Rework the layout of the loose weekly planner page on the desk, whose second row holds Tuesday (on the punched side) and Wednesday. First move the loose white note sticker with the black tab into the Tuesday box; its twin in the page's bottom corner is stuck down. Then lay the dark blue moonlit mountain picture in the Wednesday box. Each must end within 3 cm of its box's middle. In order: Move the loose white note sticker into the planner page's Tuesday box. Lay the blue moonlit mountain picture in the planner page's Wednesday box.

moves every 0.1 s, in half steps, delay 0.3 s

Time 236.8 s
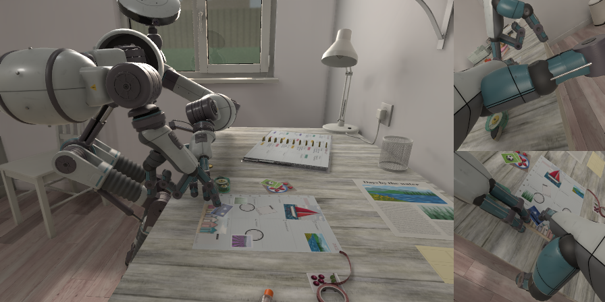C519 R463571382463593503592537492064t527528651i538674621m507550580e346510392 L480583417504598479489522597119t654499538i536332626m506326636e498553565

R511502500 L505502498499500493500
R514508502 L508508497499500488500
R515514500i500499501 L511516496499500487500e490518498
R513518501t500499500 L508520497498500490500e483534499
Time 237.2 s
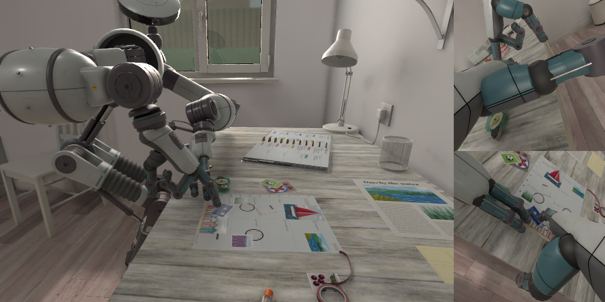C519 R464571382463593503592537492063t527528651i538674622m507550580e347510391 L481583417506597478490522597119t654499538i536332626m506326636e498553566

R507518499t500497501 L504522500e479540502
R502514501 L501520503e483532503
R500510500i500499501 L499514502501500498500e490518502
Rt500499500 L499510502m500500501e496506500
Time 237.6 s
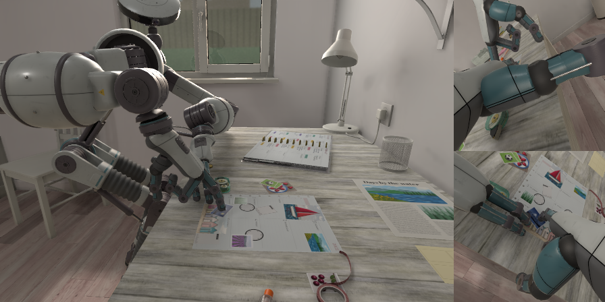C519 R467574382463593504592538492064t527527651i538673622m507550580e350511390 L482587416513597477491524597119t654499538i536332626m506326636e495558566

Ri500499501 Lm501501501e498500499
Lm501501501
Lm501501501
hold
